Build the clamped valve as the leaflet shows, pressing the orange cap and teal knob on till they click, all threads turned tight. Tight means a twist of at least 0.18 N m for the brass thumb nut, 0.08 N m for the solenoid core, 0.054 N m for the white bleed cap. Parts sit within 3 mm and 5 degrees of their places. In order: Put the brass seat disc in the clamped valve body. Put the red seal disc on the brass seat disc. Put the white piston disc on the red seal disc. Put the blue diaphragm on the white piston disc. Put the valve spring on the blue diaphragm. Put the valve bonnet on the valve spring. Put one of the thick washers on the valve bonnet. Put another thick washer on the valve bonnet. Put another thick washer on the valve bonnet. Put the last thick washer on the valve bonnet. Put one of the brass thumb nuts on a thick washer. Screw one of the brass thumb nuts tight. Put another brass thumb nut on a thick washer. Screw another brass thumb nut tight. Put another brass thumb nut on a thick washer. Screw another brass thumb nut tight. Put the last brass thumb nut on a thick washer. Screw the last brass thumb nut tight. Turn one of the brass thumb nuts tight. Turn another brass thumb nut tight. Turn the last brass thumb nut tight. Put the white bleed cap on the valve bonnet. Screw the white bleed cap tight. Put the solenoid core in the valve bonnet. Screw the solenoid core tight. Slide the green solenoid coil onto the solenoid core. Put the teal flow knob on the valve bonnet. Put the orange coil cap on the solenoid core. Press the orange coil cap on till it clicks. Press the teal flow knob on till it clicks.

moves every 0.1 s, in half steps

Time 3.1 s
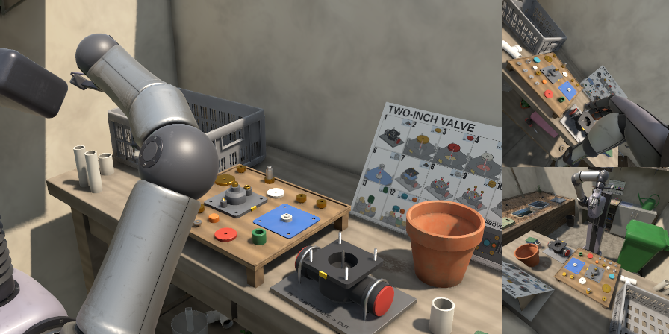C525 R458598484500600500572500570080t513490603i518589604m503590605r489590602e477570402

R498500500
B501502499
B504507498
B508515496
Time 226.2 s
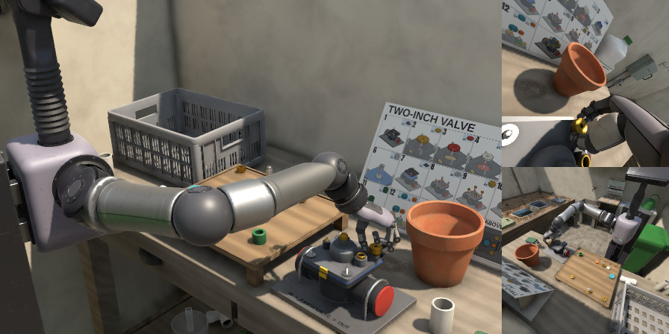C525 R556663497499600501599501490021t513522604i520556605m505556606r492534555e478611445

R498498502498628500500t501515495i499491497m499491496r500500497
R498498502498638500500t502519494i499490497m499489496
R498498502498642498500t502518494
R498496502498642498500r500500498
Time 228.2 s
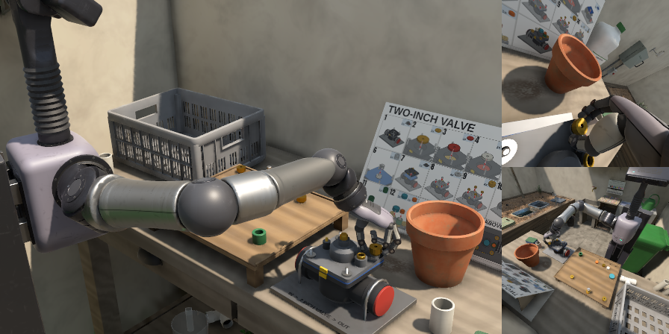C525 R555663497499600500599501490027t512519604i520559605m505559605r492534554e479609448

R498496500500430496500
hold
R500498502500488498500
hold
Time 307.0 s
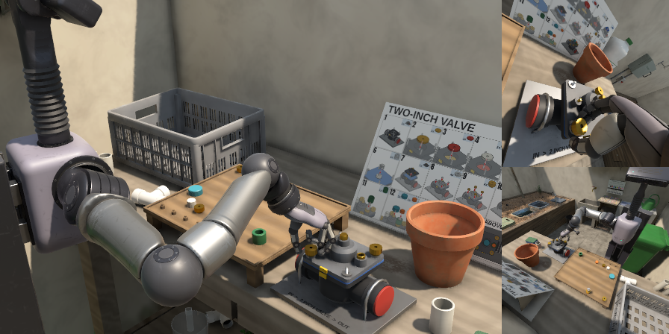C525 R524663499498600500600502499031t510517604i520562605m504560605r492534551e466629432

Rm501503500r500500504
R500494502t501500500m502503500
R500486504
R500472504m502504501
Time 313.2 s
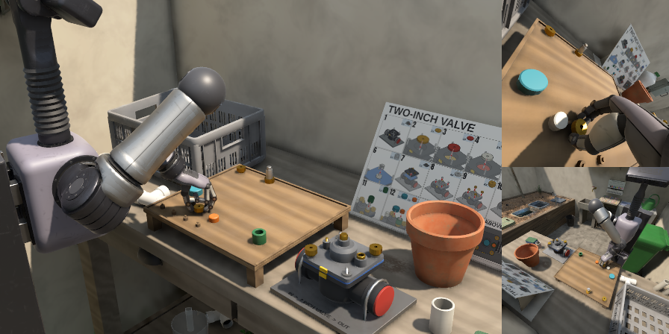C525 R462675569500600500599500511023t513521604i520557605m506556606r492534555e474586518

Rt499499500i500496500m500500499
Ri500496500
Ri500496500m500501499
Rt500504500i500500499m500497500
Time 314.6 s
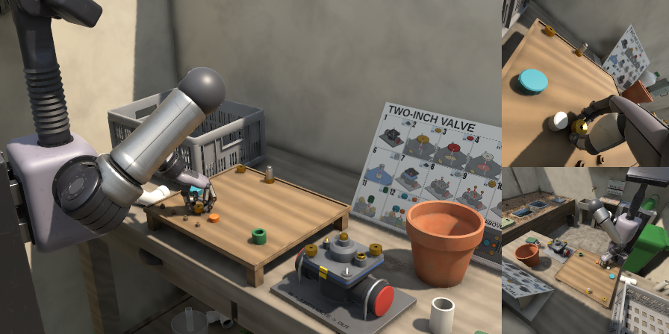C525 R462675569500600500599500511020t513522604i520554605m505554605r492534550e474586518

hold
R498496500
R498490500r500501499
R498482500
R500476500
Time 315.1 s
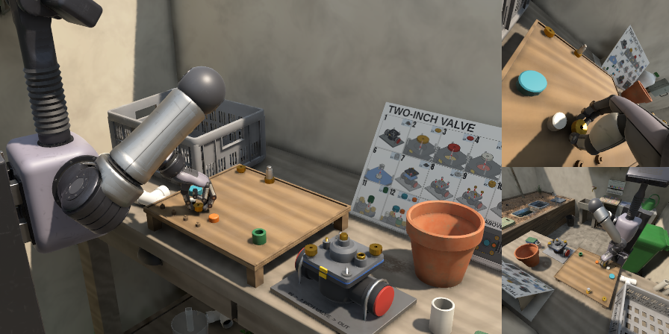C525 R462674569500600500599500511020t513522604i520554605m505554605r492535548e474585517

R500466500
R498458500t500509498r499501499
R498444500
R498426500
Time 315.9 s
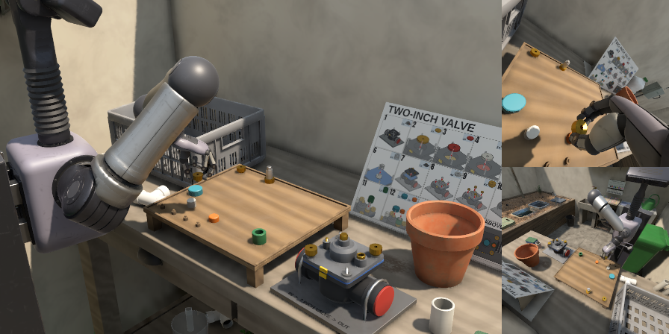C525 R464651567500600500599500511020t513522604i520554605m505554605r491536547e472577505

R582430441500496500500t501513497m500493498e527510377
R603460426500494500500m500493497
R613482419t501513497i499494498
R617494417500494498500
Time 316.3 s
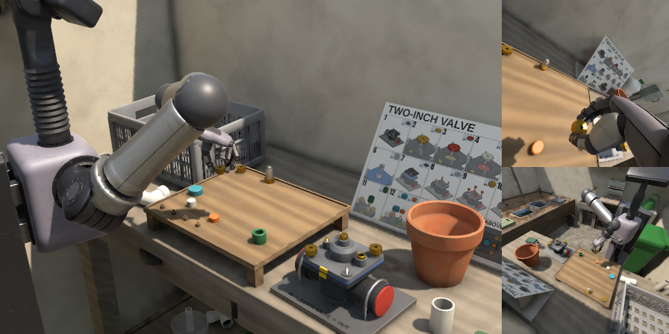C525 R480644556500600500599500514019t513522604i519553605m505554605r491536547e477579485

R617498417500494498500
R615500417500494498500
R615500417500494500500
R615500415498494500500
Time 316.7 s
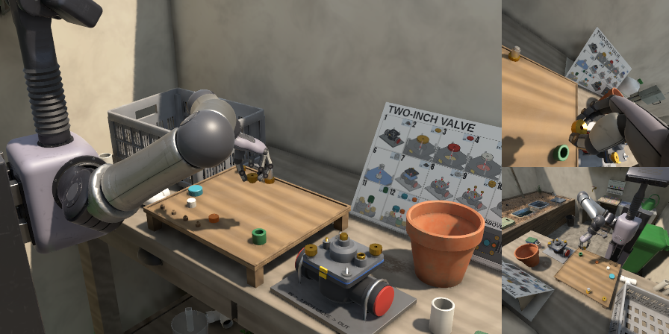C525 R498644543500600500598500517019t513522604i519553605m505554605r491536547e479589466

R615498417498494500500
R615498417498494498500
R611498421500494498500
R607500422500494498500
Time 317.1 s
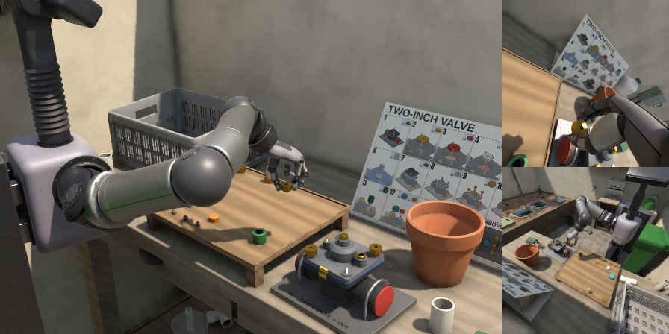C525 R516644531500600500598500521019t513522604i519553605m505554605r491536547e478599452

R601500426
R594500432498496498500
R588502439498496498500
R577510445
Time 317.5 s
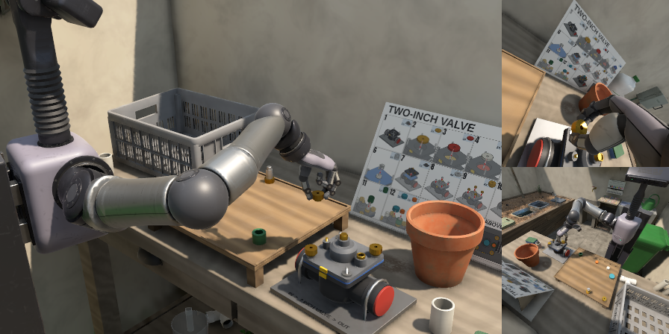C525 R531644520500600500597500523019t513522604i519553605m505554605r491536547e476605447

R567520452500496500500
R552532461
R536542474
R519548487
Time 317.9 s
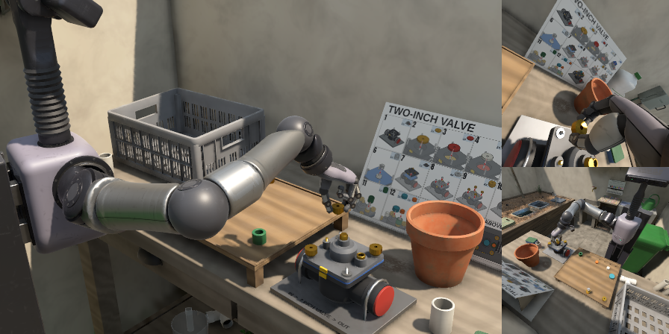C525 R540650514500600500597500525019t513522604i519553605m505554605r491536547e476608445

R508546494
R502542500
R500534500
R498526502
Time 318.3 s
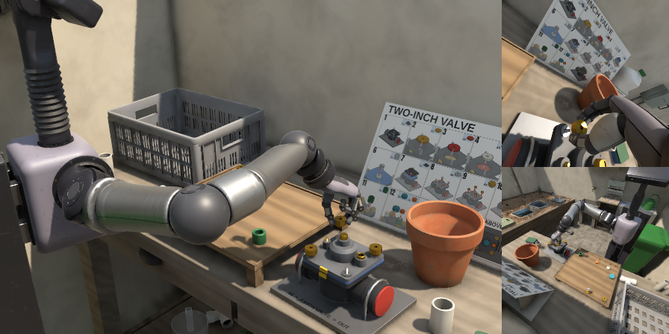C525 R541656514500600500597500525019t513522604i519553605m505554605r491536547e477610445

R498516502
hold
hold
hold
hold
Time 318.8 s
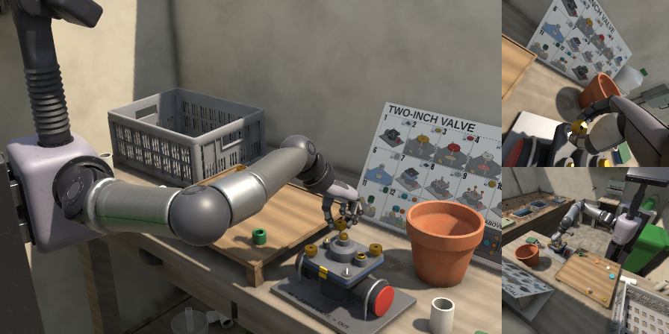C525 R541658514500600500597500525019t513522604i519553605m505554605r491536547e477611444

Rt500514496i500496499
hold
hold
Rt500509498i499497499m500495498
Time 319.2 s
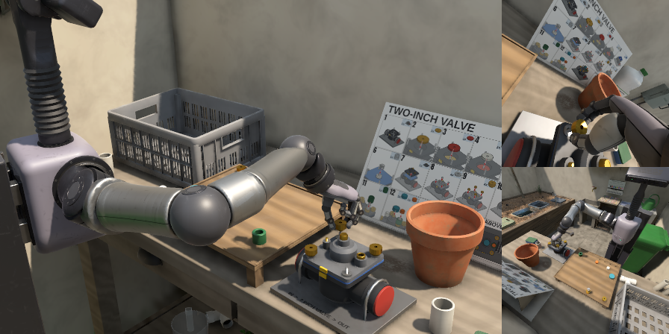C525 R541658514500600500597500525019t512522604i520553605m506554605r491536547e477611444

R498500504
R500504504t501509498
R500508504m499494498
R500510502
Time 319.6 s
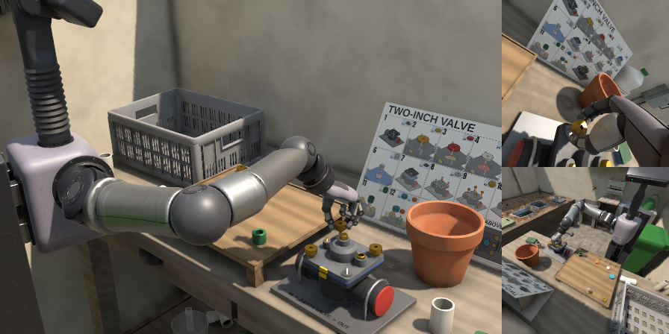C525 R541659514500600500597500524019t512522604i520554605m505554605r491536547e477611445

R498512502
R498512502
R498512502
R498512502
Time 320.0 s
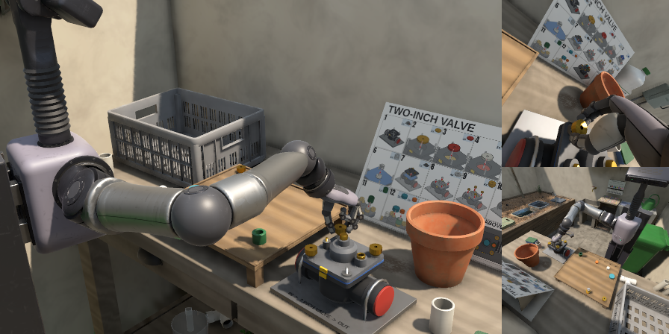C525 R541661514500600500597500525019t512522604i520554605m505554605r491536547e477611445

R498512502
R498510502
hold
hold
hold
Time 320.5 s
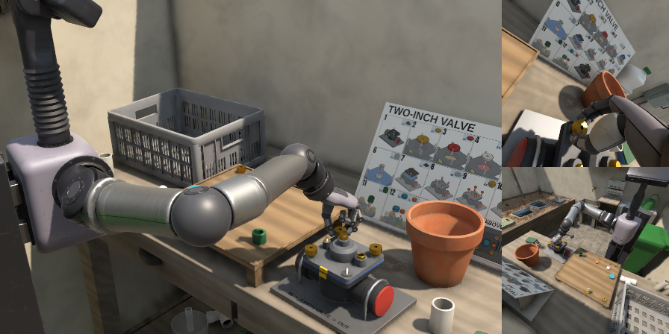C525 R541662514500600500597500525019t512522604i520553605m505554605r491536547e477612445

R498502500500502500500t501514496i499495499m500492497
R496502498500510500500t502518495i499493498m500491496
R496502498500544500500t502519494i499492498m500490496e511490517
R496502500500582500500
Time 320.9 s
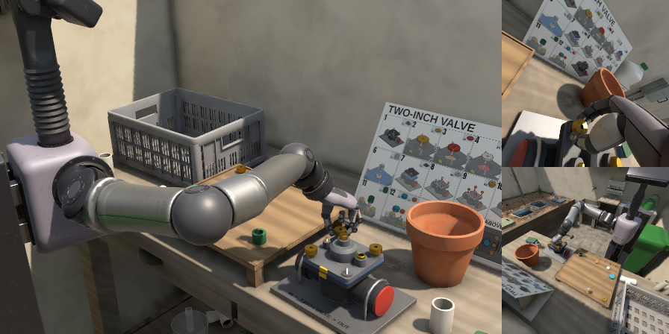C525 R541662514500600500598500519018t513523604i520554605m505554605r491536547e477611445

R496502500500614500500
R498502500500632500500
R498502500498640500500
R498502502498644500500e547468621
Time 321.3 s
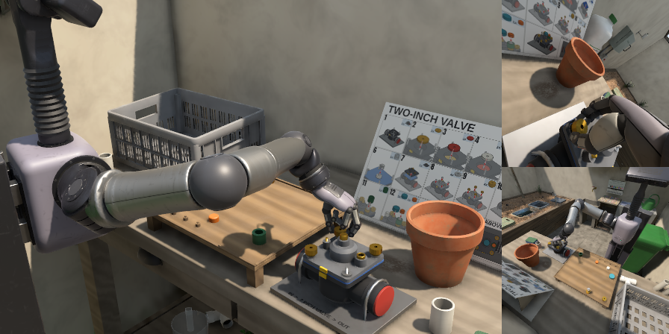C525 R541662514499600501591501458018t513523604i520554605m505554605r491536547e483604458

R498502502498644500500
R496502502498644500500
R496504502498644500500e527498618
R496502502498638500500t501514496i499494498m500492497e517496615
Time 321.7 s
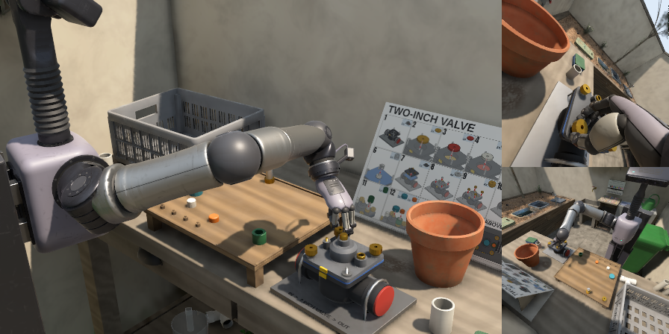C525 R541662514500600501536501407018t513523604i520553605m505554605r491536547e489602476

R496502504498604500500t500505499i500498499m500497499
R496502504498558498500t500499500i500501500m500501500e501490556
R496502504500486498500t500498500i500502500m500502500
R496500502500426500500t500497500i500503500m500503500
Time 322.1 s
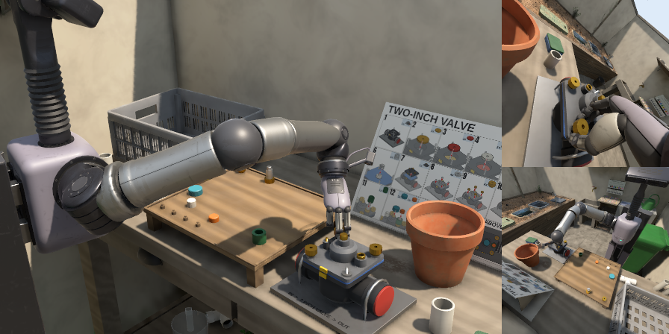C525 R541663514500600500501500400022t512521604i520555605m505556605r491536547e490600486

R496498502500384500500t500497500i500503500m500503500
R496496500500366500500t500498500
R496498500500358500500
R496498502500358500500i500501500m500502500r500499501
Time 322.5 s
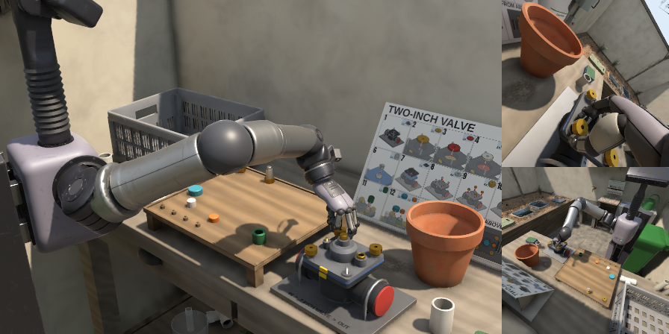C525 R541663514500600500565500424027t512519604i520558605m505558605r491536547e486596473

R496498504500358500500i500501500r500499504
R496498504498358498500i500501500r500500505
R496498504500358498500t500501500i500501500r500500505
R496498502500364498500t500504500i500497500m500497500r501499506
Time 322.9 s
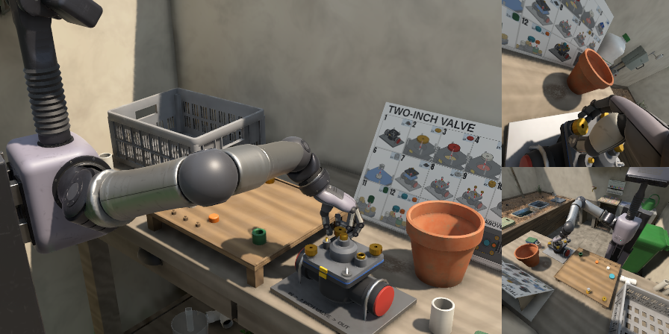C525 R540663514499600500599501490027t512519604i520559605m505559605r491535552e480600455

R496496502500402498500t500505500i500496500m500496500
R498496502500452496500
R498498504498518498500t500504500i500501500m500496500e506496508
R498500504500574500500t501502500i499498500m500499500
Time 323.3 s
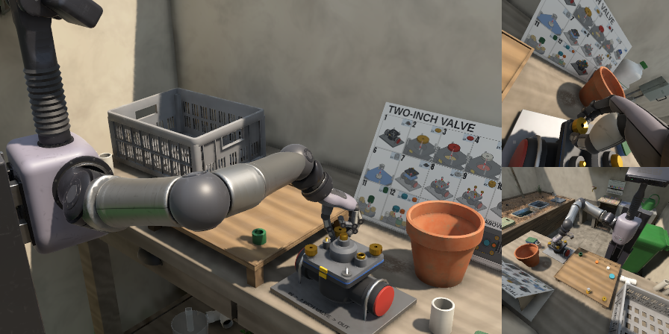C525 R540663514500600500599500513021t512523604i520557605m505556605r492534556e477606447

R498500504500612500500t501510498i499494499m500496499r500500498
R500498502500632500500t502517495i499491498m500492497
R500498502498638498500t502518494i499491497m500491496r500500497
R500498502498642498500t503519493i498489497m500490496
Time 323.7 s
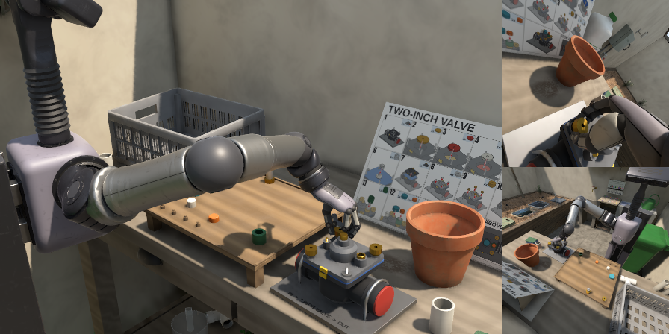C525 R540663514499600500586501448018t512524604i520555605m505555605r492534553e482598461

R500498502498642498500i498490497r500500498
R500498502500642498500r500500498
R498498502500642498500t504520494r500500498
R498498502500636498500t503516496i499494499m499494498
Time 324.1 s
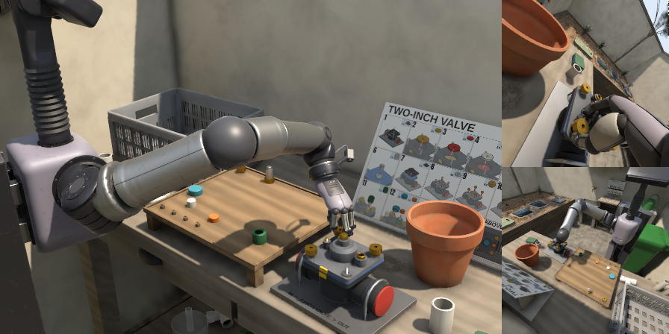C525 R541663514500600500526500403018t511523604i520554605m506554605r492534551e487596479

R498498502500602500500t501505499i500498500m500498500r500500501
R498498502500556500500t500499500i500501500m500501500
R498498502500484500500t500498500i500502500m501502500
R498498500500424500500t501497500i500503500m500503500
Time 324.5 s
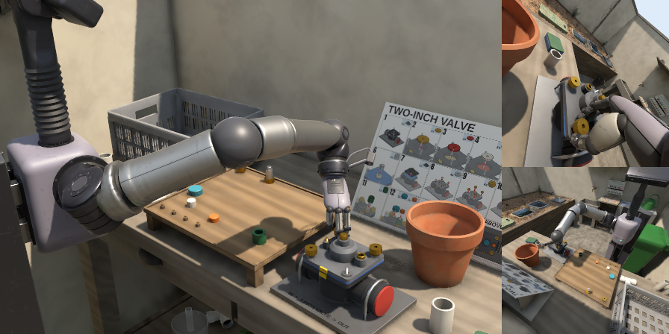C525 R541663514500600500501500400022t511521604i520556605m506557605r492534552e490600487

R496496500500382500500m500502500
R496496500500364500500
R496498500500358500500
R496498502500358500500i500501500
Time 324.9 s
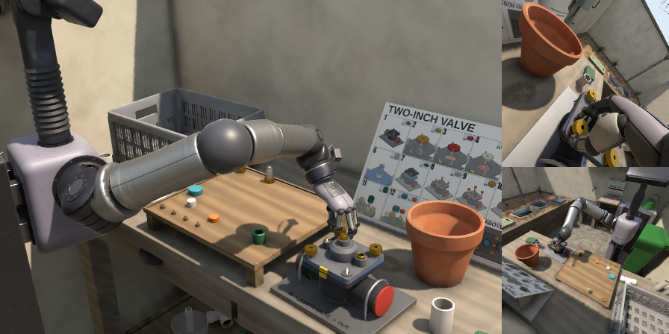C525 R541663514500600500565500424026t511519604i520558606m506558605r492534552e486595474

R494498504500358498500e462528373
R494498504500358498500
R496498504500358498500r500500501
R496498502500364498500t501504500i499495500m500496500r500500503
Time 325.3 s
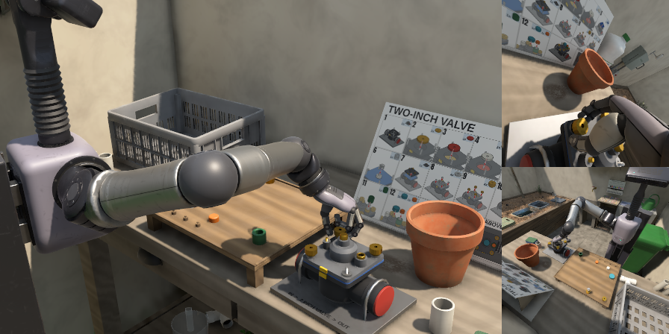C525 R540663514499600500599501490026t512520604i520559606m506558605r492534553e480600454

R498498502498402498500t501505500i499494500m500495500
R498498502500452498500
R498498504498518498500i500497499m500499499
R498498504500572500500t501510497i499493498m499496498r500500499
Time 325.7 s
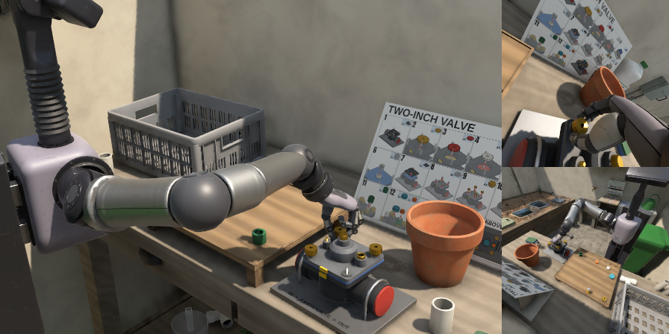C525 R540663514500600500599500513021t512522605i520556606m506556605r492534555e477606447

R498498504500612500500t501517495i499491497m499493497r500500497e535448582
R498498502500632498500t503519494i499489497m499491497
R500498502498640498500
R500498502498642498500t504519494i498489497m500490497r500500498
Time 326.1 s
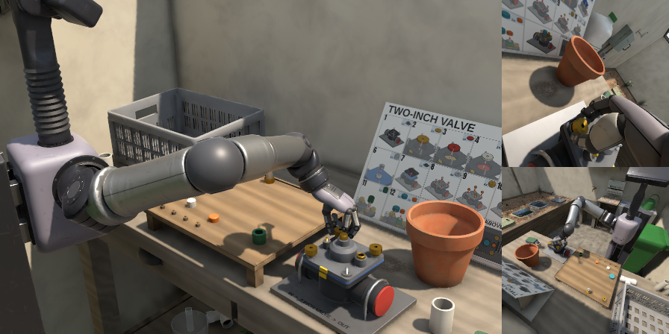C525 R540663514499600500586501448018t511523604i521554605m505554605r492534552e482598461

R498498502498642498500m500491497r500500498
R498498502500642498500r500500498
R498498502500642498500
R498498502500636500500t503514496i499493498m500494498r500500499
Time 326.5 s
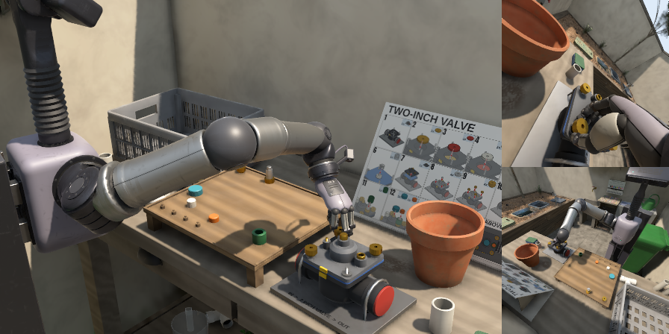C525 R541663514500600500526500404018t511523604i520554606m505554605r492534550e487597479

R498498504500602500500t501505499i500498499m500498499
R498498504500556500500t500499500i500501500m500501500r500500501
R498498502500484500500t500498500i500502500m500502500
R498498500500424500500t501496500i500503500m500502500
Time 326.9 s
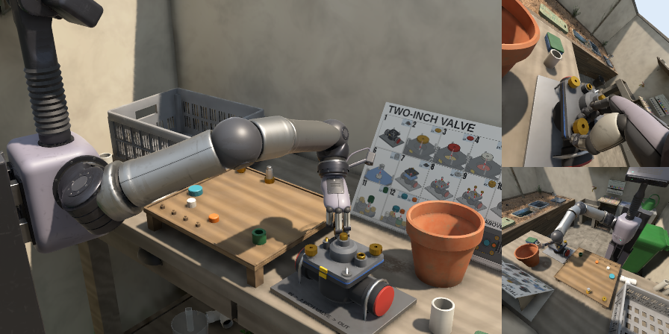C525 R541663514500600500501500400022t511521604i520556606m505556605r492534551e490600487

R498498500500382500500t501496500i500503500m500503500
R496498500500364500500i500503500
R496498500500358498500t500499500m500504500
R496498502500358498500m500502500
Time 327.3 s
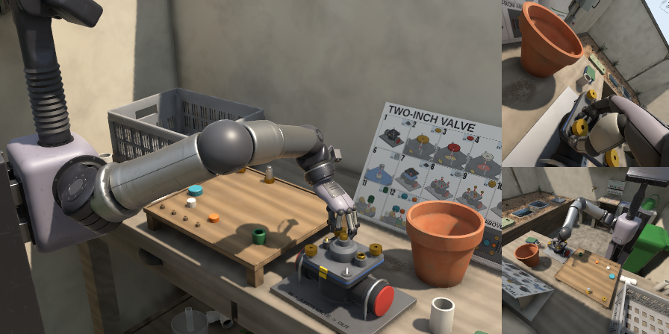C525 R541663514500600500565500424028t511518604i520559606m505559605r492534551e486596473

R494496504500358498500t501501500r500500502
R494498506498358500500r500500503e459546375
R494498504498358500500r500500503
R496498502498364498500r500500503
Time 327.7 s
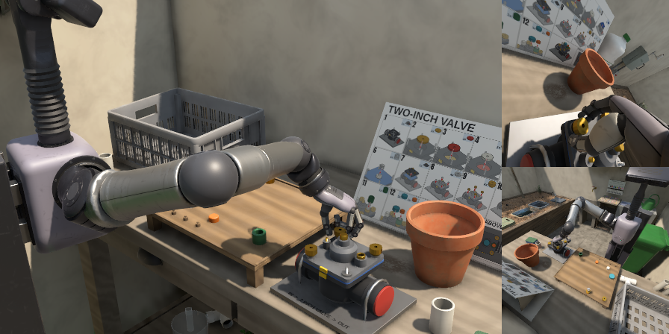C525 R540663514499600500599501490028t512519604i520559606m505560605r492534554e480601455

R498496502500400496500
hold
R500498502500474498500
hold
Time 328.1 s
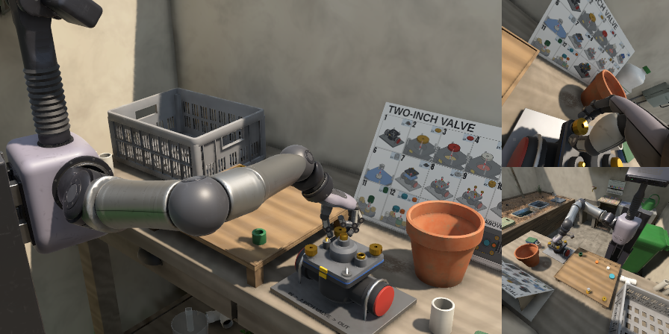C525 R540663514501600500597499524028t512519604i520559606m505560605r492534555e476607446

hold
hold
hold
R498498502500504500500t500504500i500495500m500496500
R498498502500512500500t500505500i500494500m500495500
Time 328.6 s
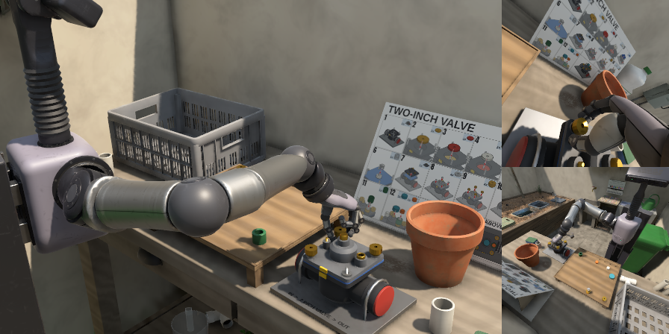C525 R540663514500600500597500525027t512519604i520559606m505559605r492534555e476607445

R498498502500544500500m500495500
R498500502500582500500t500501500m500499500
R498500502500614500500t501507498i499495498m500497498r500500499
R498500502500632500500t502515496i498491497m500494497r500500497
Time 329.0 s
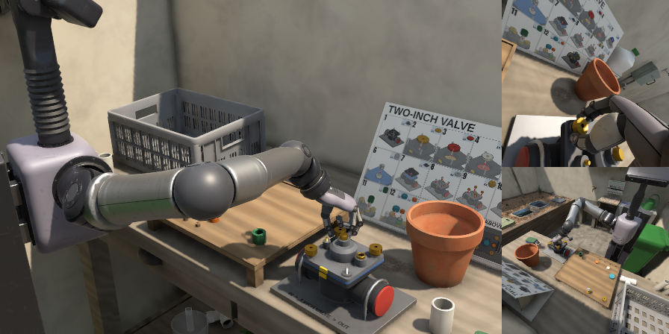C525 R540663514499600500600501492020t512522604i521555606m505556605r492534555e479602452

R500498502500640498500t502513496i498492497
R498498502498642498500t503513496i498492498m500494498
R498496502498642498500r500500498
R498496502498642498500t503516496i499492498m500494498r500500498
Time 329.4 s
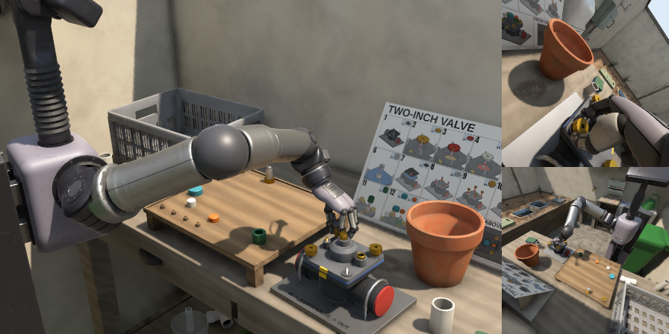C525 R541663514500600500567500426018t512523604i520554605m505554604r492534552e485595471

R498498502500642498500t503518495i499491498m500494498r500500498
R498498502500634498500t502515496i499493498m500495498
R498498502500602500500t501505499i499498499m500498499r500500501
R498498502500554500500t501499500i499501500m500501500
